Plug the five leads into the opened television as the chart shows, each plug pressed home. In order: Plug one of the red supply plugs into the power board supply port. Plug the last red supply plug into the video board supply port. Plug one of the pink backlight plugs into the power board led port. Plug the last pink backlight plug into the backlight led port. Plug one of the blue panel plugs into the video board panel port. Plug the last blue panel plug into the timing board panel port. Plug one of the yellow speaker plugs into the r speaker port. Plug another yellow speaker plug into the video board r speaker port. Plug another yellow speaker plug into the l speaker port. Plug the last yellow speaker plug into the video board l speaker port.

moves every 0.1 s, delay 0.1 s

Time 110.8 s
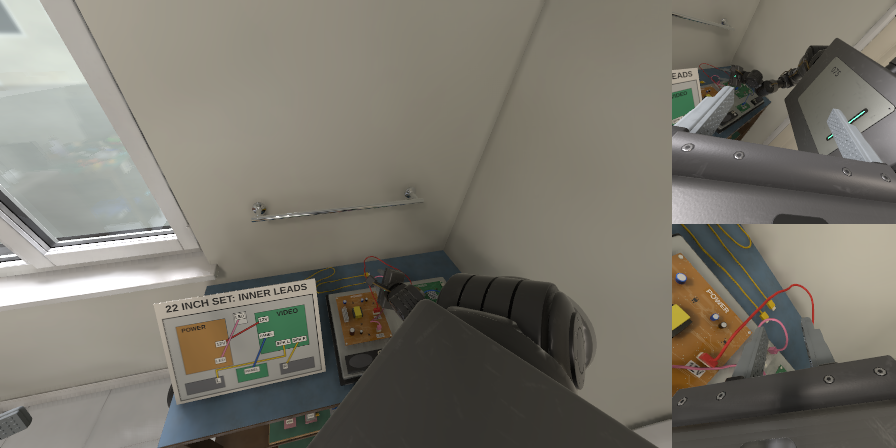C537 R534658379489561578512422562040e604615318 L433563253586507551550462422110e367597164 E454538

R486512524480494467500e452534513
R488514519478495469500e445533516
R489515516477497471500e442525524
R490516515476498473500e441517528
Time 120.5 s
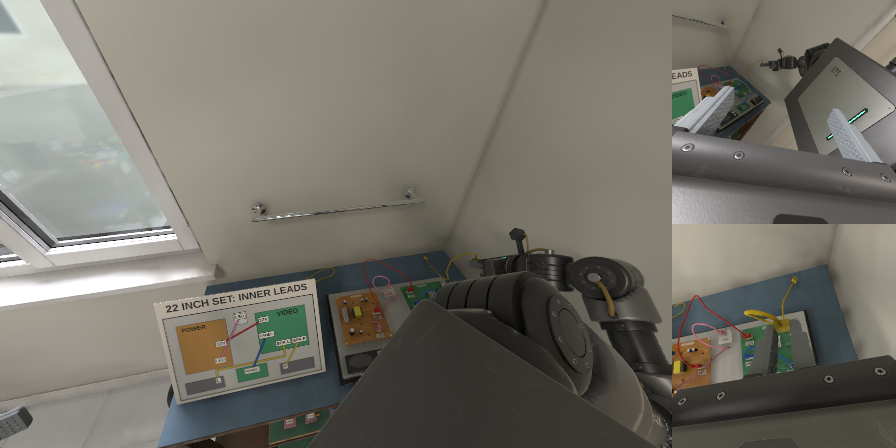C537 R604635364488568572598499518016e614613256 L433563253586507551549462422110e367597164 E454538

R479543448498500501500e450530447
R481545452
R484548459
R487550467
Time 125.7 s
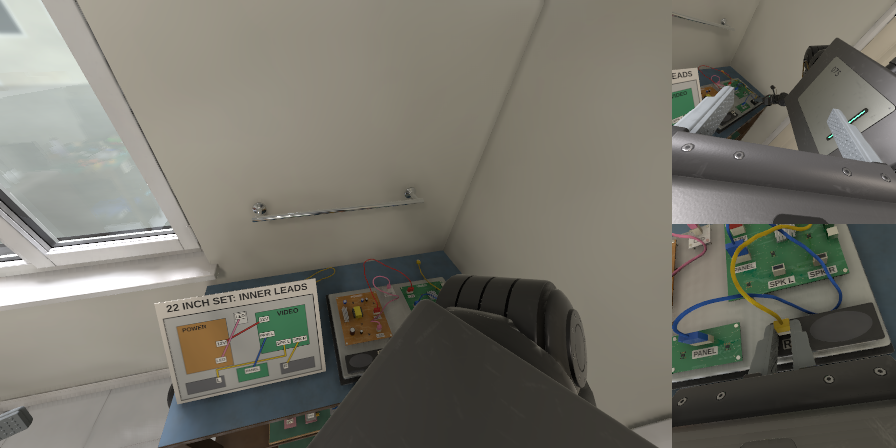C537 R593681335488569571598499518016e571634233 L433563253586507551549462422110e367597165 E454538

R500501500
R500500500
R500499500
R500499500500500500500
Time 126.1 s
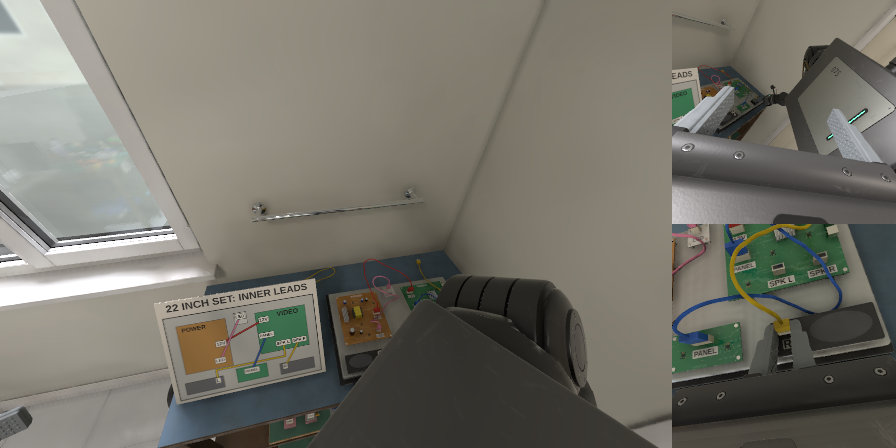C537 R592681335488570570598500518016e572633233 L433563253586507551550462422110e367597164 E454538

hold
hold
R500499500500500500515
R500499500500500500513
hold
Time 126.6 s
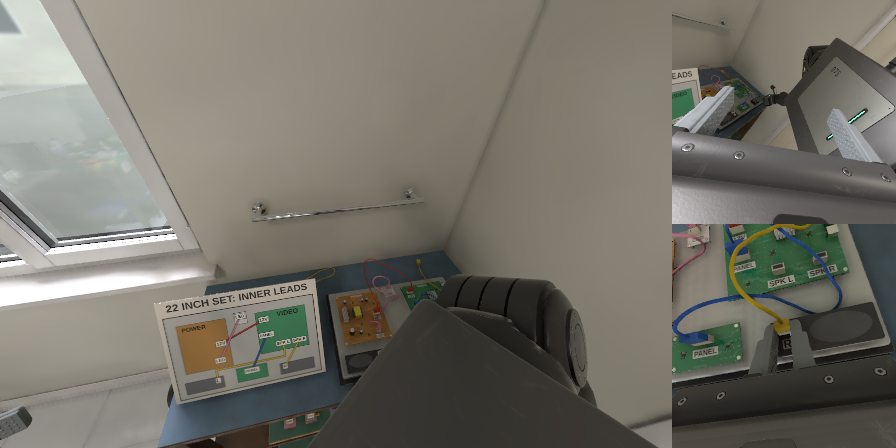C537 R592681335488570570598500518024e572633233 L433563253586507551549462422110e367597164 E454538

hold
hold
Re504497497
Re510492493
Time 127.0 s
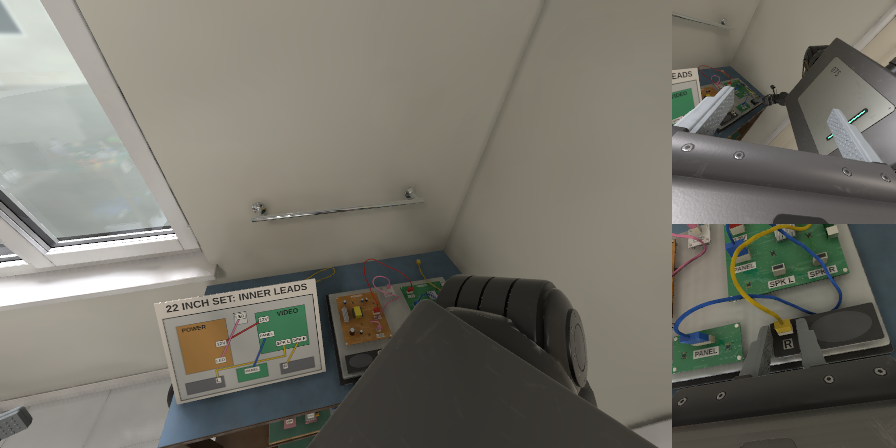C537 R593681335488570570598500518029e572633232 L433563253586507551549462422110e367597164 E454538

R501499499e514488491
R502493493e515483486
R502486486e512481481
R504476479
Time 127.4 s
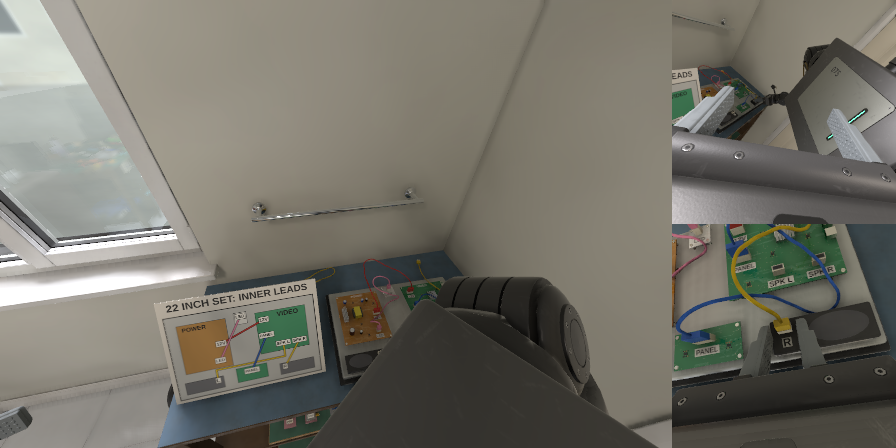C537 R593677331488570570598500517029e578627227 L433563253586507551549462422110e367597164 E454538

R505468478
R507463498500497496500e517486496
R508462525500493492500e533494520
R509467547500487484500e547499541
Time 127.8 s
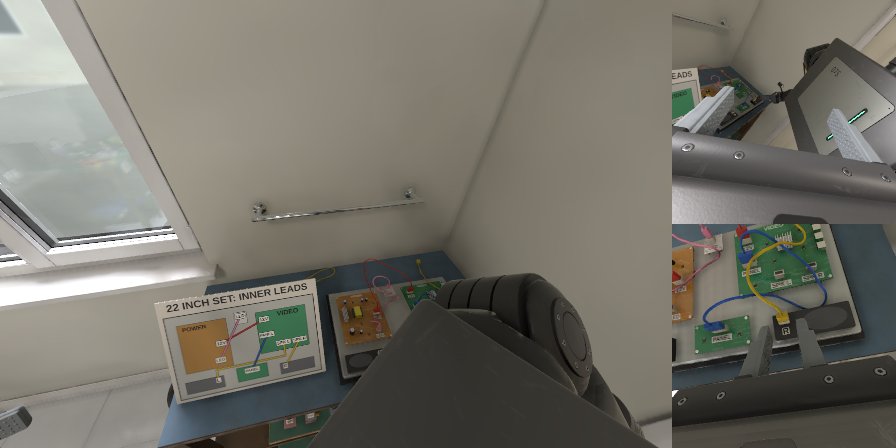C537 R596664332489571570598494521029e586621226 L433563253586507551549462422110e367597165 E454538

R509476555500482478500
R507483556500477473500
R506486555500474471500
R504490553499473469500
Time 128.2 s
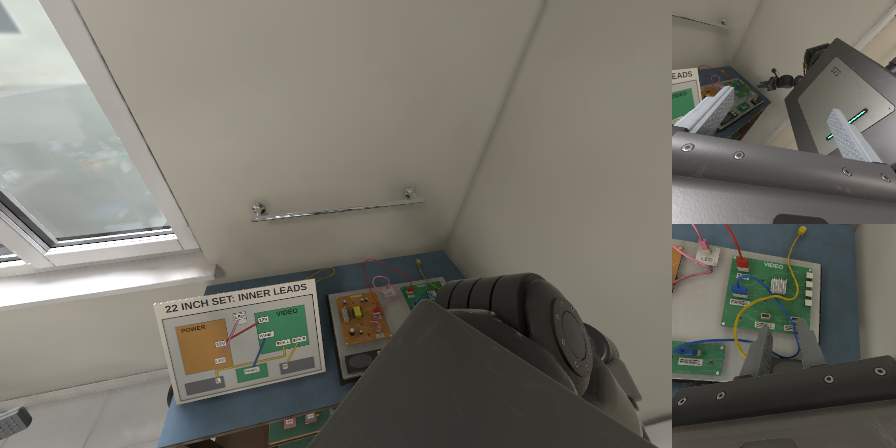C538 R599656353494574567579463548029e604619247 L433563253586507551550462422110e367597164 E454538

R503494552499472469500
R502498551499471468500
R501501549499470468500
R500503547499469467500
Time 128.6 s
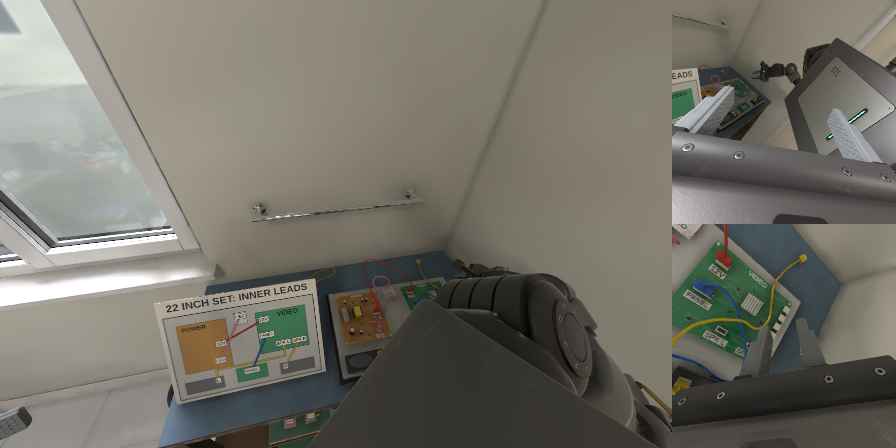C538 R600655374500576564532439572029e614617270 L433563253586507551550462422110e367597164 E454538

R499504546499468467500
R498507545498467467500
R497510543498467467500
R496514541498468467500
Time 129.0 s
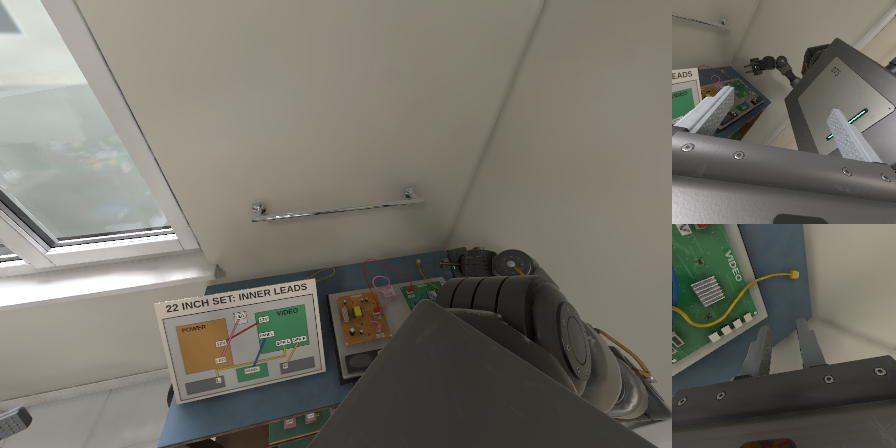C537 R599658392506577564469441574029e616613288 L433563253586507551550462422110e367597164 E454538

R495517539498467467500
R494521538498467467500
R493524537498467467500
R492528533498470470500
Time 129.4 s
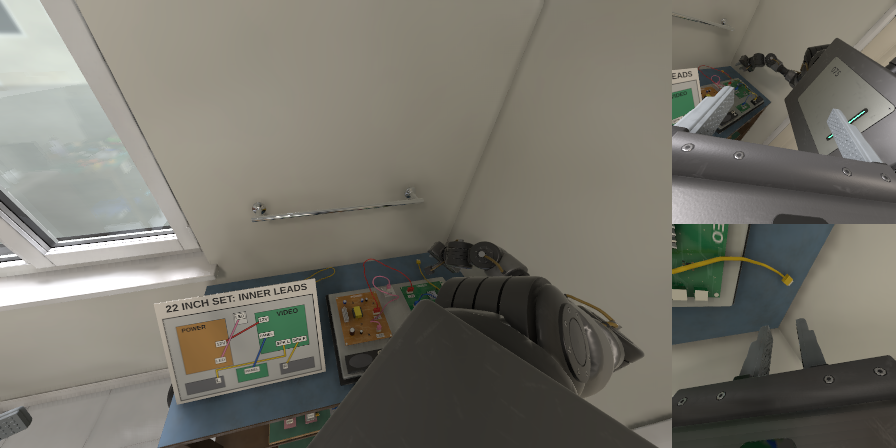C537 R597666408512575565419470549029e617607304 L433563253586507551550462422110e367597164 E454538

R492531529498473474500
R494532523498480480500
R495530518499487486500
R496526511500493493500
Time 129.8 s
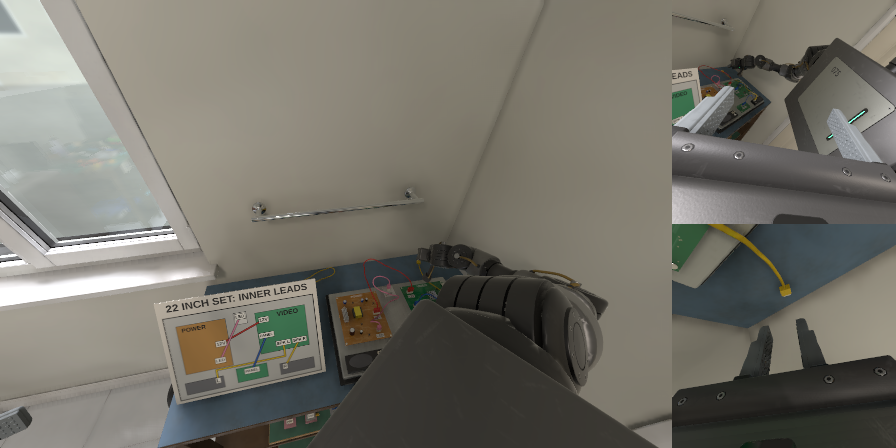C538 R595678418515573567403498523029e613604317 L433563253586507551550462422110e367597164 E454538

R497521506
R499513502
hold
hold
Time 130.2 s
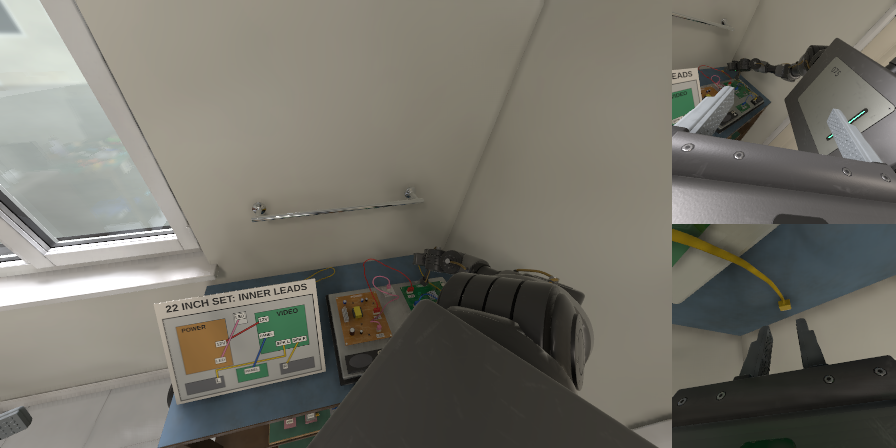C537 R594684420514572568402500520029e610607319 L433563253586507551550462422110e367597164 E454538

hold
hold
hold
R499500500
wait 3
R501503506499500500495
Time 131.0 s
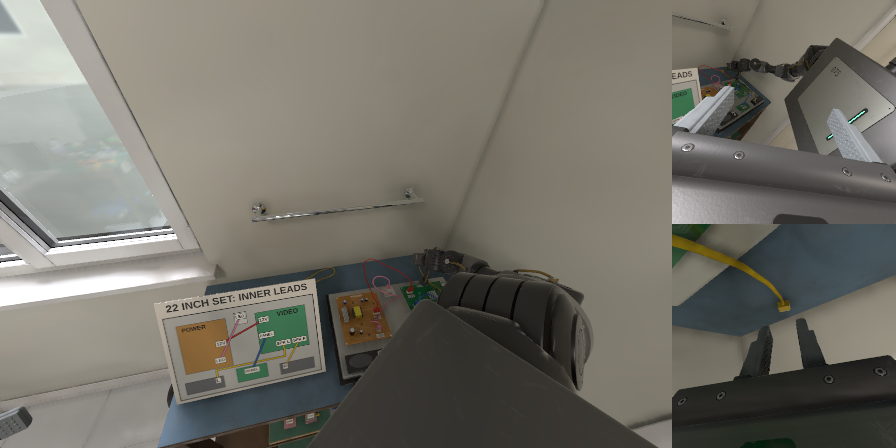C537 R594684420514572568402500521029e610607319 L433563253586507551549462422110e367597164 E454538

R502506512499501500500
R502509517498501500500
R502512516497501501500
R503513515497502501500
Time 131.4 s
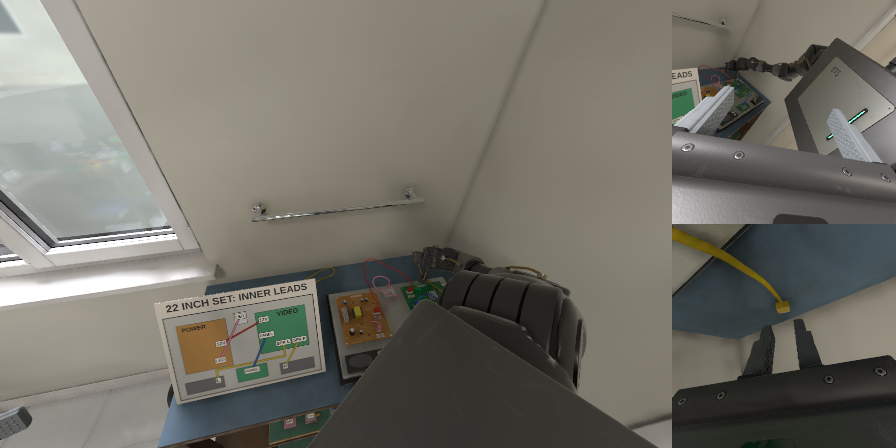C537 R595687425515574566402500522024e605609324 L433563253586507551550462422110e367597164 E454538

R502515512
R501515507
R500513505
R500511502
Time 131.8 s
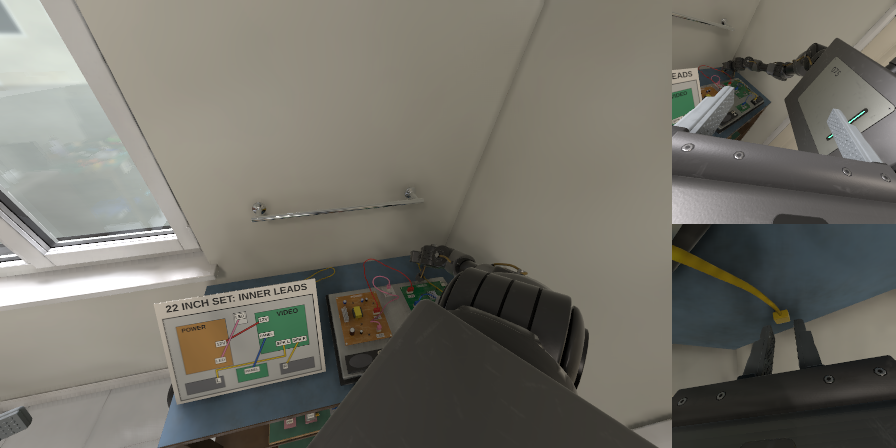C537 R595693429515575564403500523024e599612329 L433563253586507551550462422110e367597164 E454538

R500508501
hold
R500501500
hold
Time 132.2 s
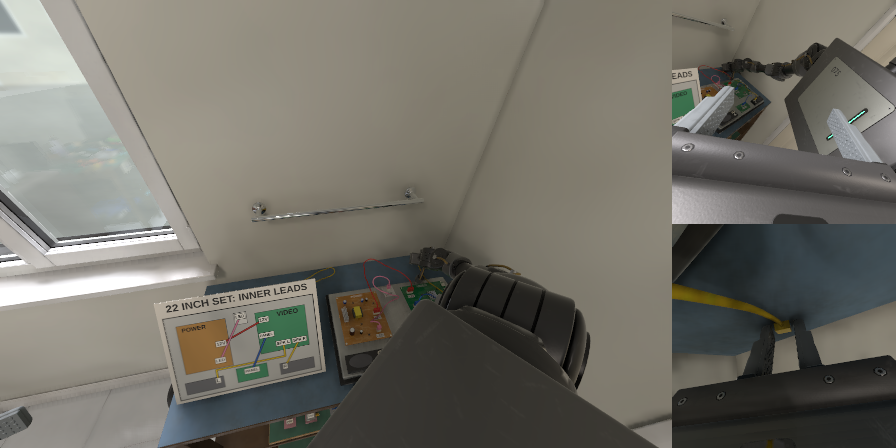C537 R595695430515575564403500523024e598613329 L433563253586507551550462422110e367597164 E454538

hold
R500500500500500500476
hold
hold
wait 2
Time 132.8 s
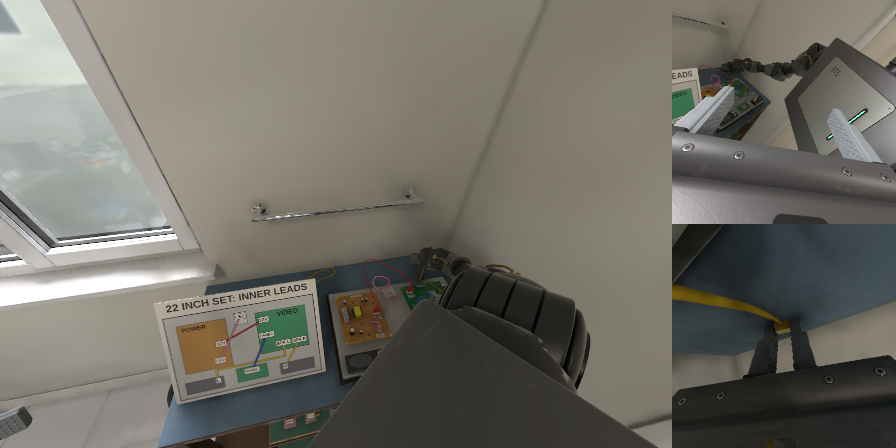C537 R595695430515575564403500523016e598613329 L433563253586507551549462422110e367597164 E454538

hold
R500494499
R499483498e510494495
R498470495e519487492
R497461491500501502500e525482488
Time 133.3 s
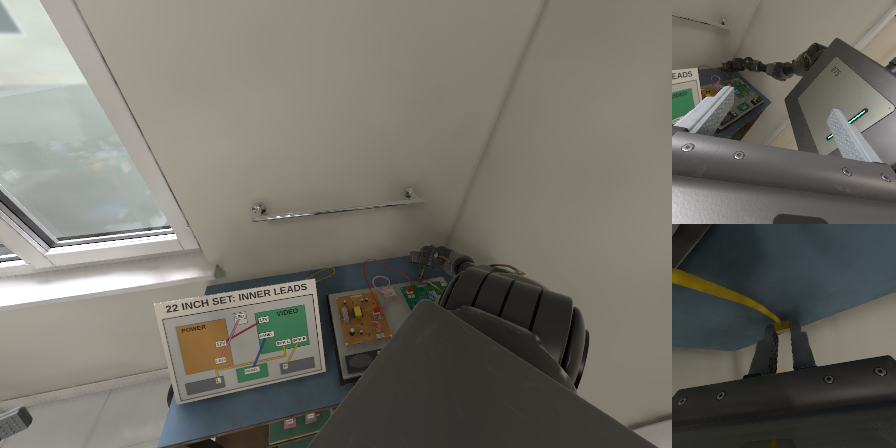C538 R595689428515575564403500523016e601611327 L433563253586507551549462422110e367597164 E454538

R495456483501506507500e528483480
R493454475503513514500e526492469
R492455468505520522500e520505459
R493460464506525528500
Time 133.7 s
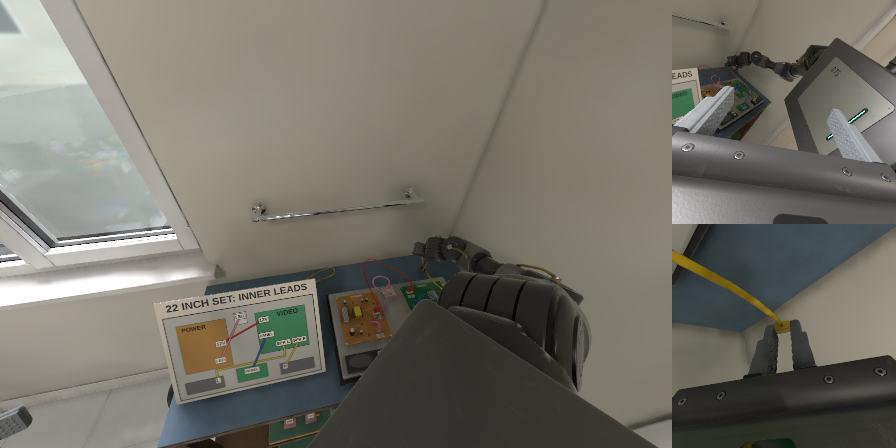C537 R592669418511575565412477541016e611607316 L433563253586507551549462422110e367597164 E454538

R496467462507529532500
R498475463506530534500
R499481463505531536500
R500485464503532536500
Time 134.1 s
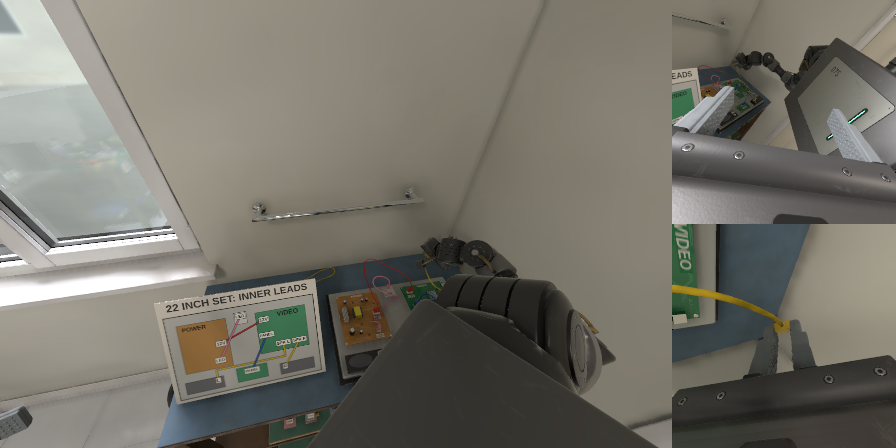C537 R591659403504573568455440566016e611618298 L433563253586507551549462422110e367597164 E454538

R501488464502533537500
R503491465501532537500
R505494464500532537500
R507497464499532537500
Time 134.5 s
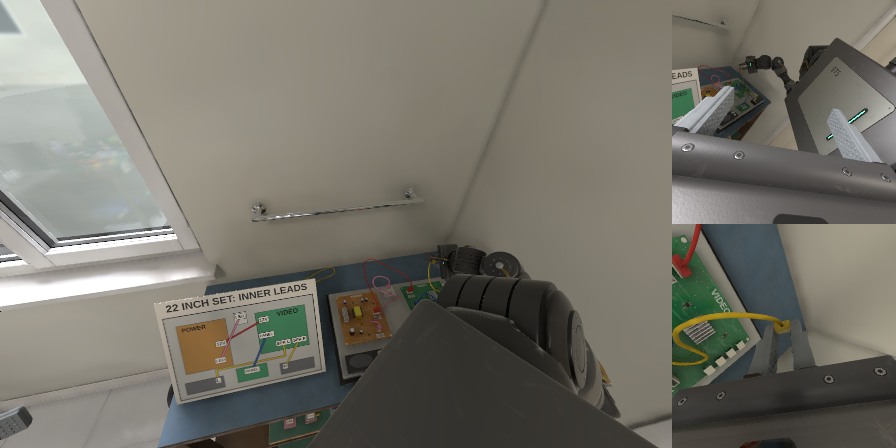C537 R592655391499572569511431572016e607625284 L433563253586507551549462422110e367597164 E454538

R508501464498533538500
R510505465498532538500
R512509465497532537500
R514513465495532536500
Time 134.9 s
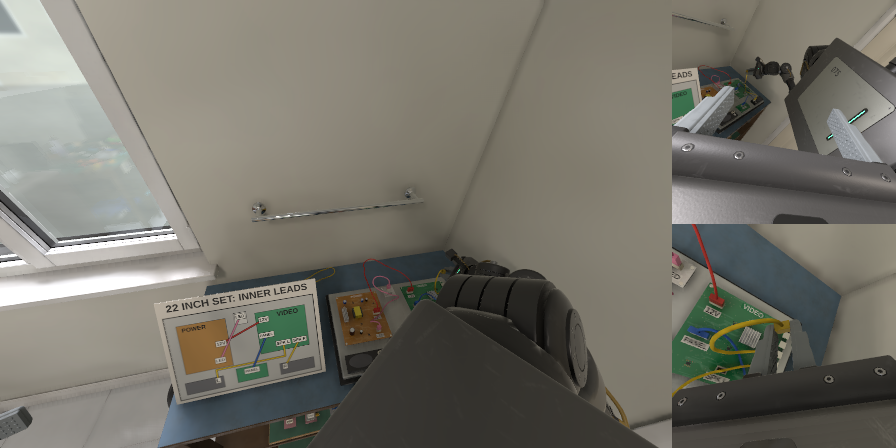C537 R596657376492572569571455554016e602628270 L433563253586507551549462422110e367597164 E454538

R516519467494530533500
R517527470495527529500
R515533475496521522500e478512479
R512535482497514515500e478513486
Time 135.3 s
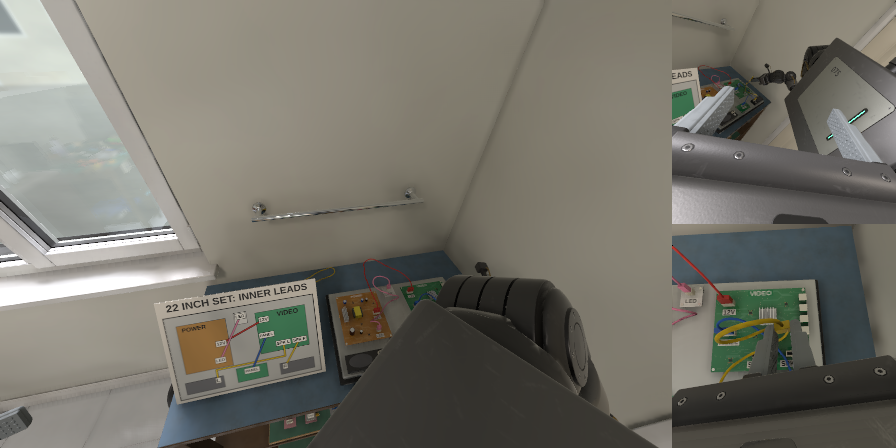C537 R602667364488573568597493524016e596631260 L433563253586507551549462422110e367597164 E454538

R507532490499507507500
R504526495
R501518498
hold
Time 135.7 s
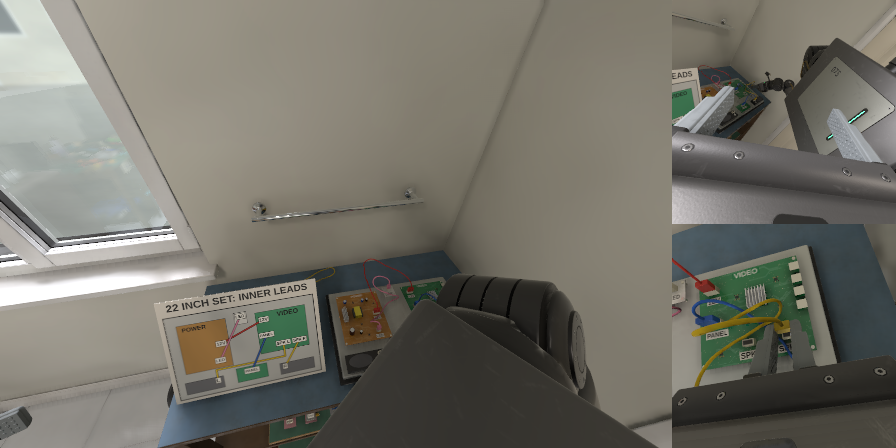C537 R604678361488572568598500518016e590634257 L433563253586507551550462422110e367597164 E454538

R500502500
R500500500499500500500
R500500500
hold
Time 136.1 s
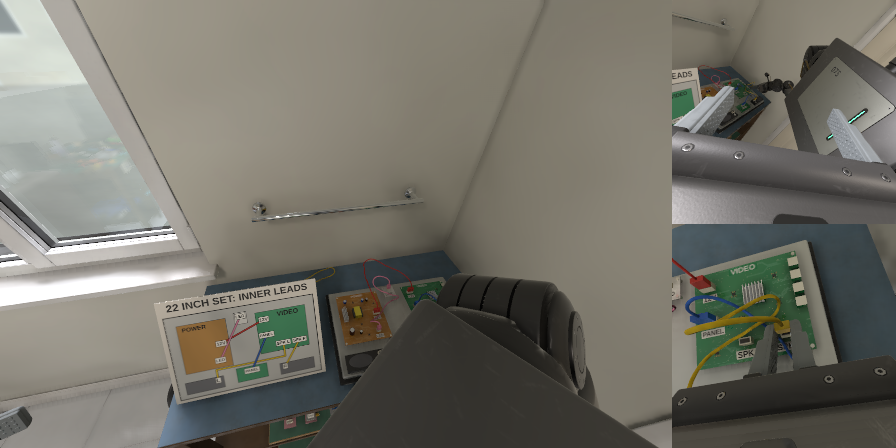C537 R604678361488573567598500518016e590635258 L433563253586507551549462422110e367597164 E454538

hold
R501502500501500500500
R501505501
R500507501
R500507501
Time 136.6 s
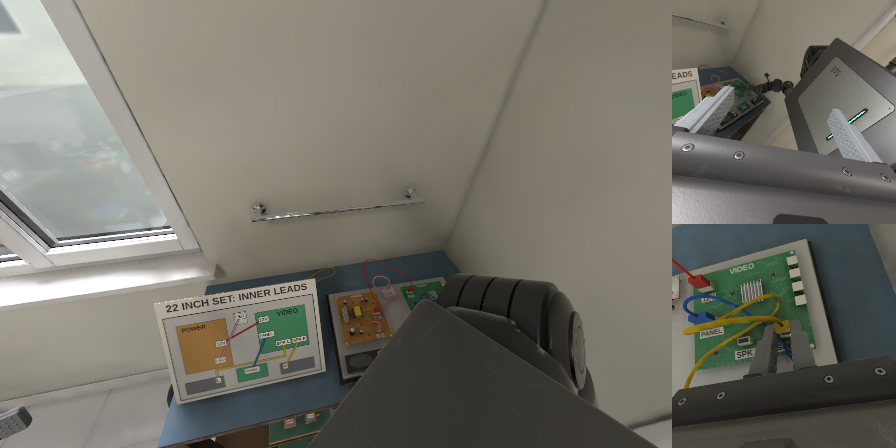C537 R604679361488572568598500518016e589635258 L433563253586507551549462422110e367597164 E454538

R500506500
R500506500
R500507500
R500507500
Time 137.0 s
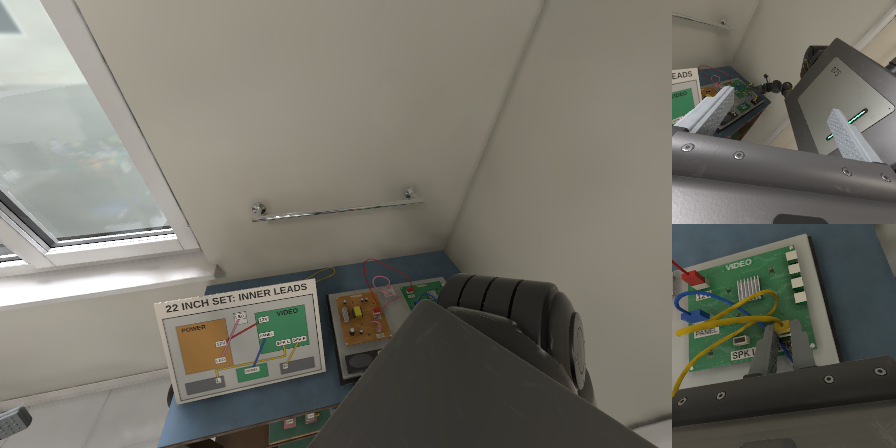C537 R604682362488572568598500518016e588636258 L433563253586507551549462422110e367597164 E454538

R500508500
R500511500
hold
hold
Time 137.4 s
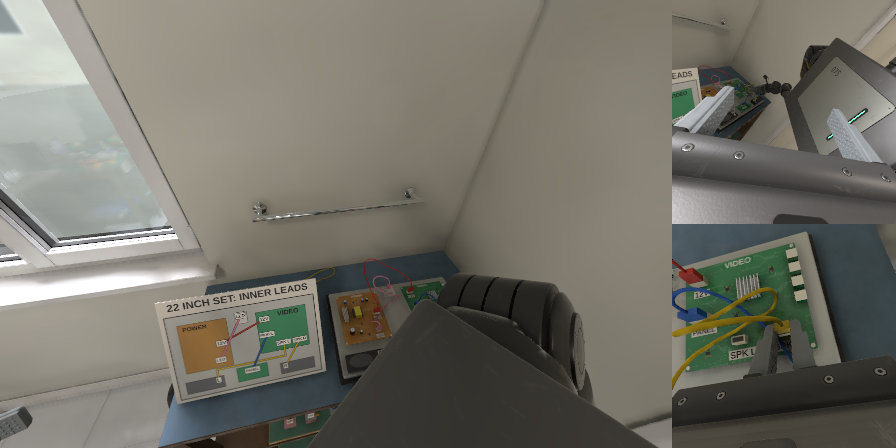C537 R605683362488571569598500518016e588636258 L433563253586507551549462422110e367597164 E454538

R501503500
R501501500
R501500500
R501499500
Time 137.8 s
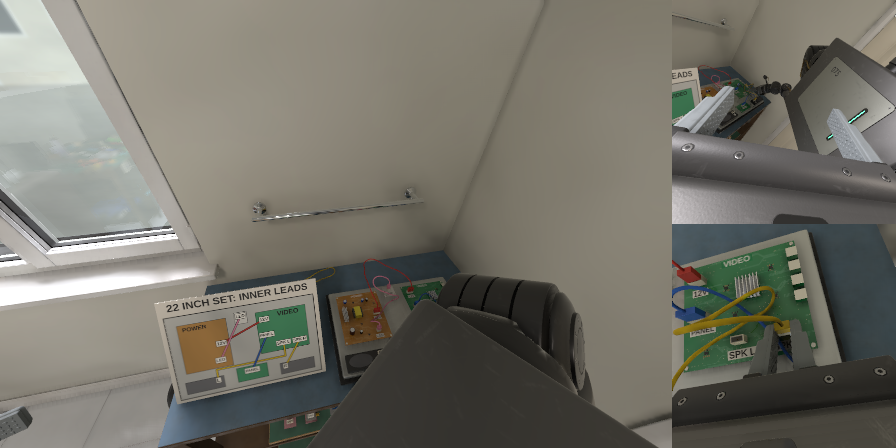C537 R604683361488572568598500518016e588636258 L433563253586507551549462422110e367597164 E454538

hold
R501499500500500500500
hold
hold
R500499500500500500514
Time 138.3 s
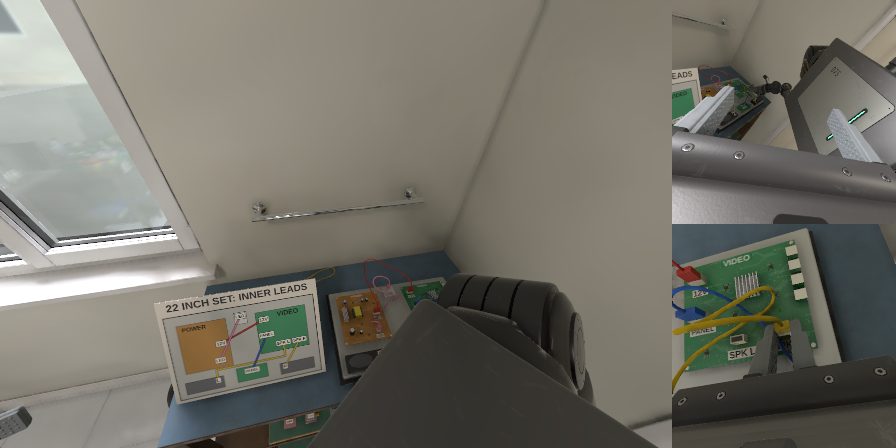C537 R604683361487572568598500518016e588636258 L433563253586507551549462422110e367597164 E454538

R500499500500500500513
hold
hold
hold
R500500500
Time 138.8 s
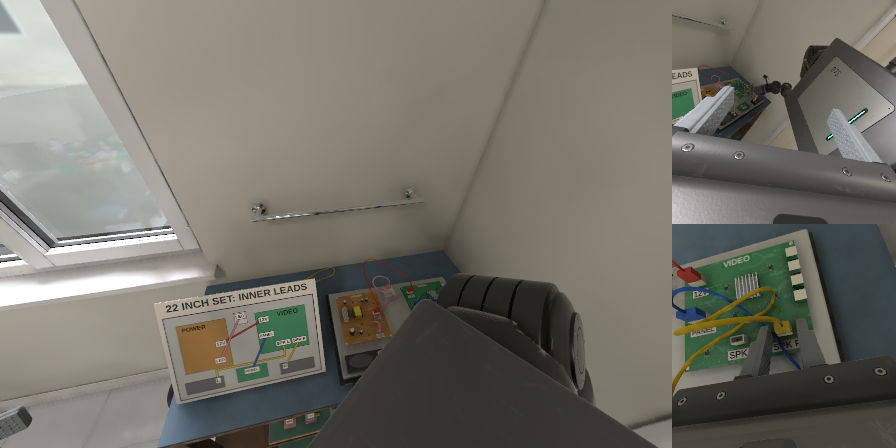C537 R604683362487572568598500518029e589636258 L433563253586507551549462422110e367597164 E454538

R501495495
R502487487
R503476480
R501466477
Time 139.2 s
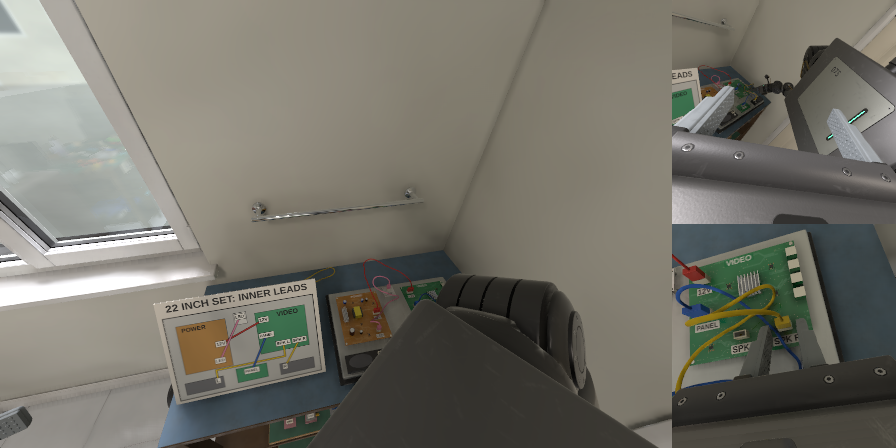C537 R605676356488572568598500518029e590634254 L433563253586507551549462422110e367597164 E454538

R491462484499495500500
R475463498496486500500e538472503
R464469509494475501500e556460522
R462478511492468502500e560453535
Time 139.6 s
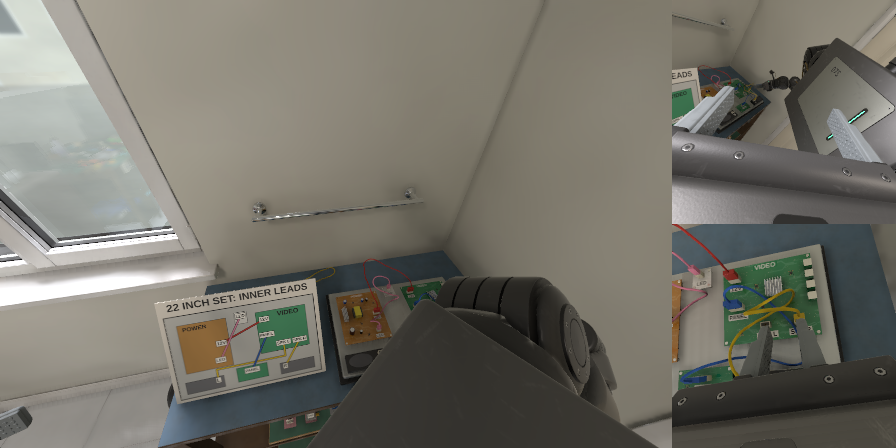C537 R597664355477575562594501534029e604623254 L433563253586507551549462422110e367597165 E454538

R464484508493464503500e554453544
R466486507495462505500e544456550
R466487506498461506500e533463553
R467488507501461508500e525464555
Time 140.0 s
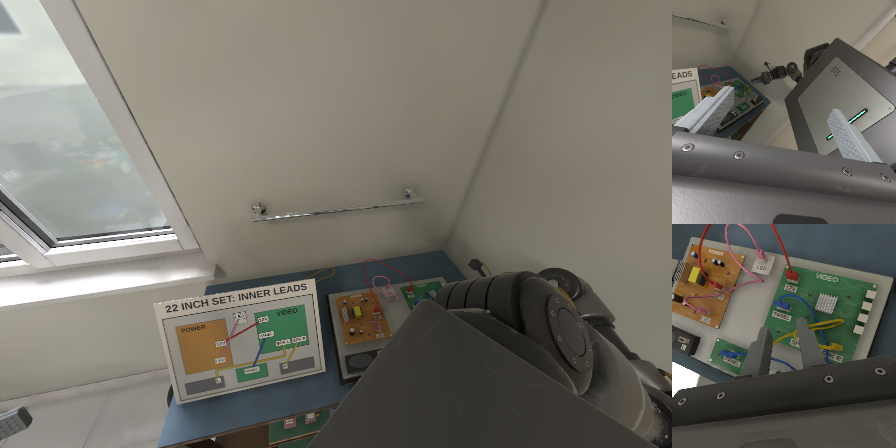C537 R582657358445576534561509579029e621606272 L433563253586507551550462422110e367597164 E454538

R467489507503461509500e517469557
R469490507505462511500
R470490506508463512500e502480558
R469490506510464514500e499475561
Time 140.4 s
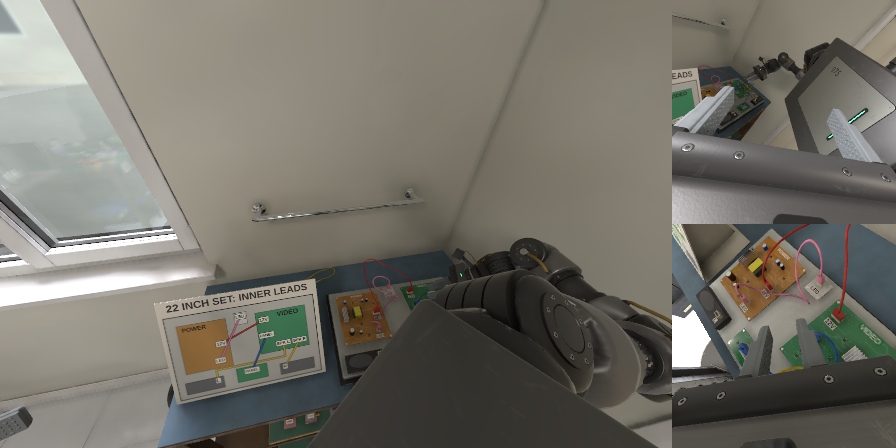C537 R571654360425566508518508598029e626596294 L433563253586507551550462422110e367597164 E454538

R468490506512465516500e494474563
R468491507514467518500e486478563
R469491507516468520500e479481564
R470492507517471521500e474481562
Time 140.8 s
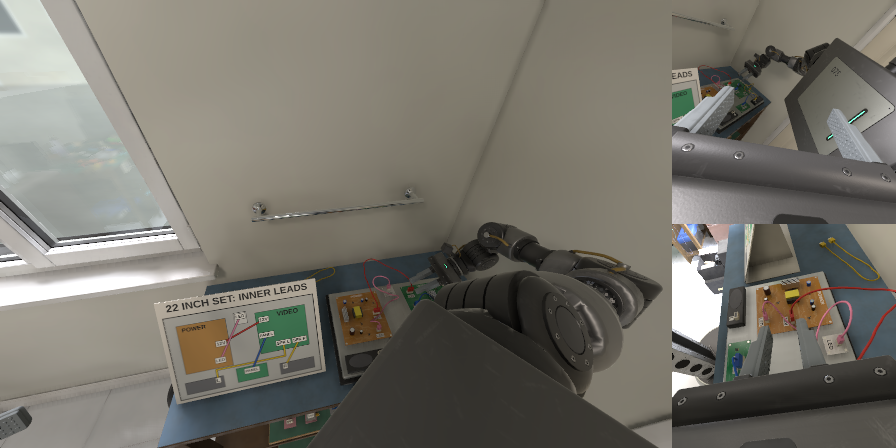C537 R558650363414548480472488595029e621587320 L433563253586507551550462422110e367597164 E454538

R473494507516475520500e471480556
R477495506515481518500e474485544
R481496504513486515500e478491532
R483498502512488514500e480493525
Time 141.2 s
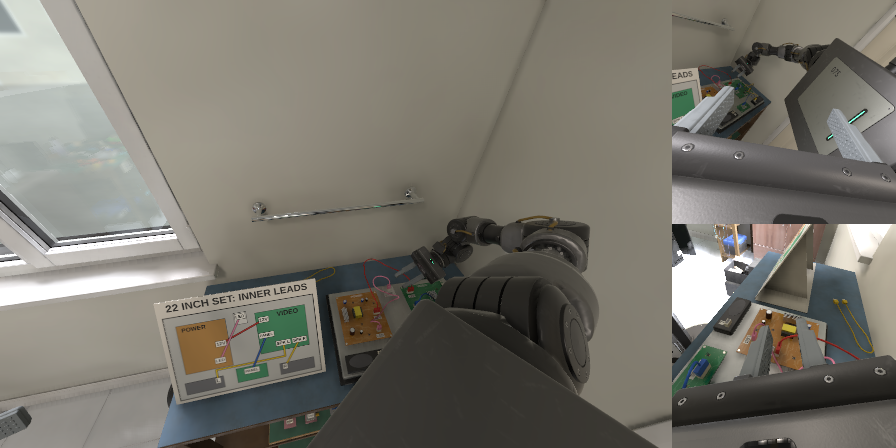C538 R547648365412530462452457577029e611581338 L433563253586507551550462422110e367597164 E454538

R484498503512488513500
R484499504512489514500
R482499505513490514500
R481500504513490515500
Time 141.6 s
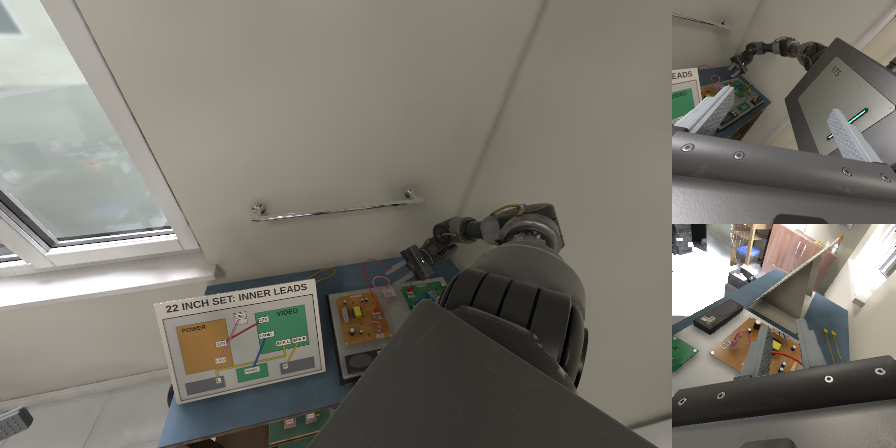C537 R541647367414521454452438562029e603578347 L433563253586507551550462422110e367597164 E454538

R480500505515489516500
R475500507519489520500
R469501508523489524500
R463503509527489527500
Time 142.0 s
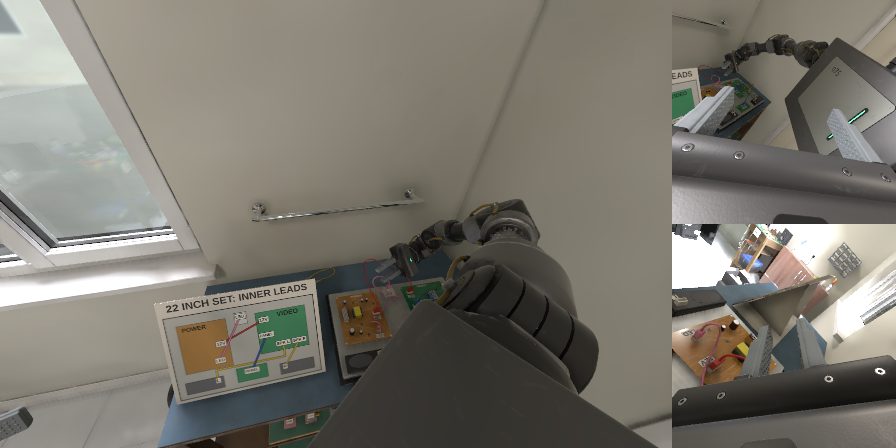C537 R531647370417511445465413536029e594582353 L433563253586507551550462422110e367597164 E454538

R459505511531489529500
R454507513535491529500
R452510513537494528500
R451512512539496525500
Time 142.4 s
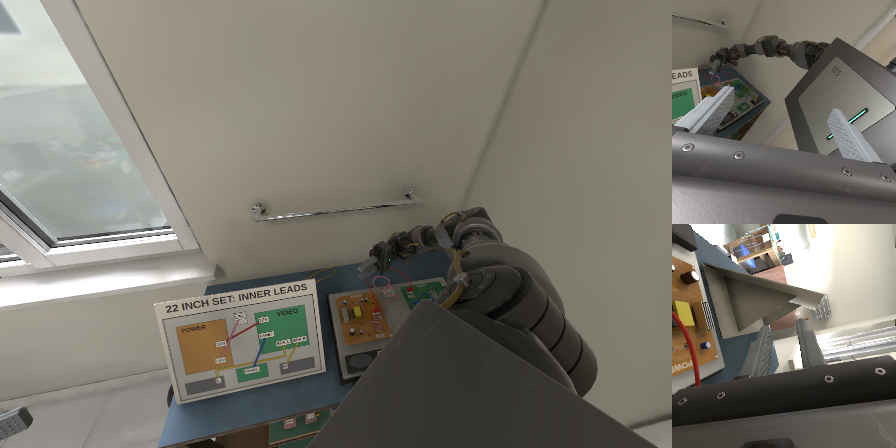C537 R512651375422507438506402481029e580592358 L433563253586507551550462422110e367597164 E454538

R451515512540497522500
R452518513541498518500
R452521513541498514500
R453523512540499508500
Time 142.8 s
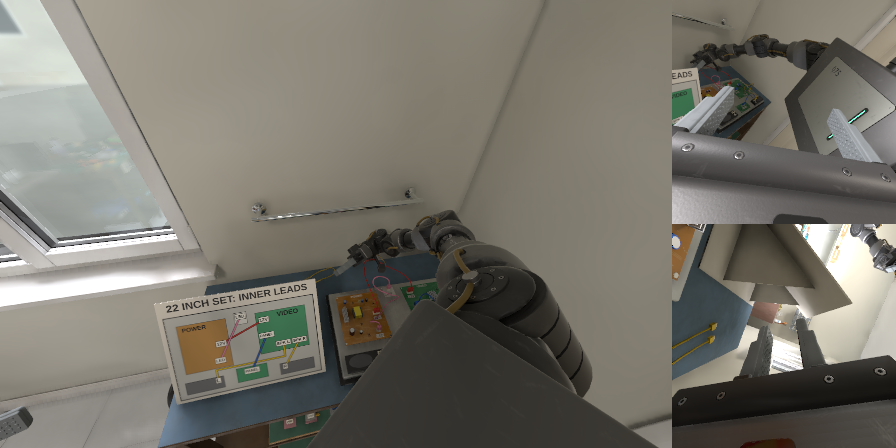C537 R495657380421520441527426438029e566594362 L433563253586507551550462422110e367597164 E454538

R454524511540499504500
R457526511539499500500
R459528511537498497500e471474514
R461530510534499494500e471479511
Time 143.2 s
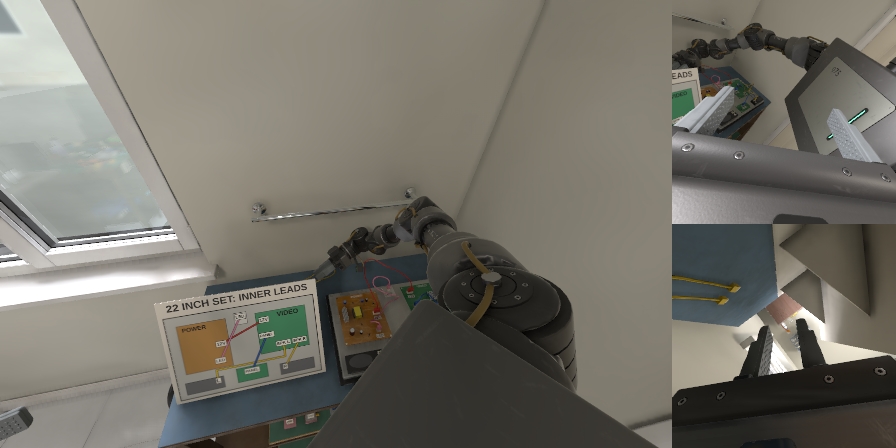C537 R476667384422546458531469410029e553586368 L433563253586507551549462422110e367597164 E454538

R465531509530499492500e472487507
R470530507524499492500e473497503
R475528505516499493500e477508499
R482524502509499495500e483514496
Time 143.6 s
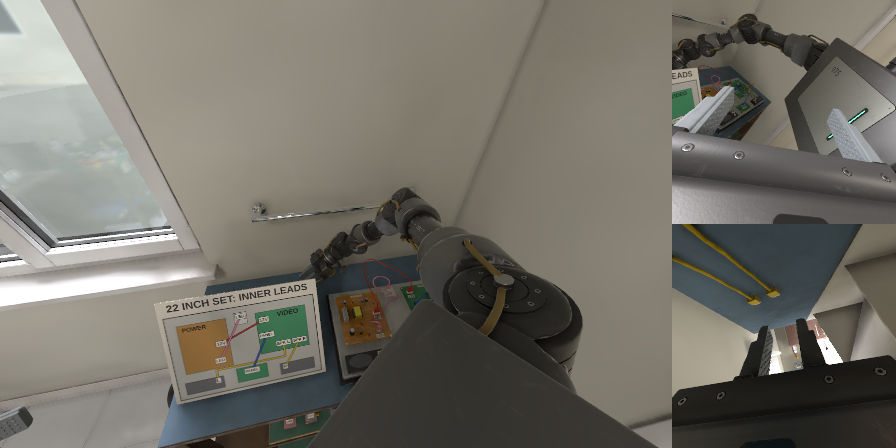C537 R464679387428565475531498405029e543585369 L433563253586507551549462422110e367597164 E454538

R488519500
R495512500
R499505499500501500500
R500500500
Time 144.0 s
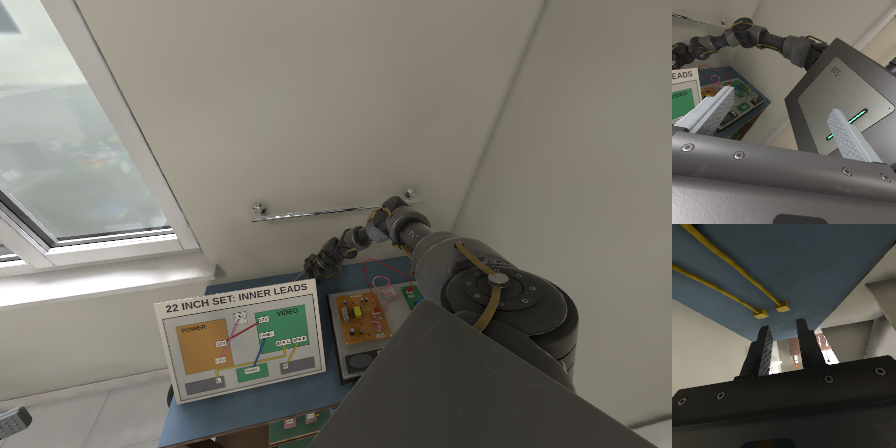C537 R461684387429567477531500405029e539589368 L433563253586507551549462422110e367597164 E454538

hold
hold
hold
R494502498
R487505496
